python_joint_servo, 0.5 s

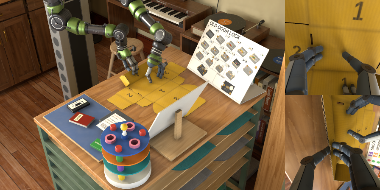R joints -33 1 86 1 -89 32, 488 -9 37, 62 1 -79, 79 1 62, 0, tips 0 -9 145, 12 7 146, -12 7 147. L joints -11 26 50 42 -72 89, 595 49 20, 1 0 -100, 0 -100 0, 49, tips 0 34 146, 12 -32 146, -12 -33 146. Torso joints 788. Base. Camera 1784 -1126 1160, -59 54 -60, 69 72 -4
right.servo_j([-0.575, 0.025, 1.509, 0.016, -1.560, 0.556])
right.gripper.move(0.000)
right.move_thumb(0.000, -0.009, 0.145)
right.move_index(0.012, 0.007, 0.146)
right.move_middle(-0.012, 0.007, 0.147)
left.servo_j([-0.192, 0.456, 0.875, 0.725, -1.253, 1.555])
left.gripper.move(0.049)
left.move_thumb(0.000, 0.034, 0.146)
left.move_index(0.012, -0.032, 0.146)
left.move_middle(-0.012, -0.033, 0.146)
torso.move(0.788)
base.move(0.000, 0.000, 0.000)

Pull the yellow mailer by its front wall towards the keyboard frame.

right.servo_j([-0.576, 0.023, 1.514, 0.017, -1.563, 0.558])
right.move_thumb(0.000, 0.000, 0.141)
right.move_index(0.012, 0.001, 0.144)
right.move_middle(-0.012, -0.002, 0.144)
left.servo_j([-0.197, 0.429, 0.943, 0.713, -1.287, 1.589])
left.gripper.move(0.059)
left.move_index(0.012, -0.034, 0.147)
left.move_middle(-0.012, -0.049, 0.149)
